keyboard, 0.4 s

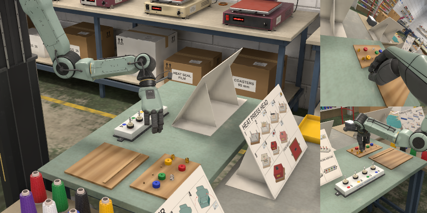R -31 886 1639, 1 100 0, 15 0 -99, 4, tips 20 43 148, 31 64 150, 8 68 149, -13 49 71. Base. Camera 988, -1 43 90, 100 2 0

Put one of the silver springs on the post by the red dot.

> a1 r11 w93 q5 x4
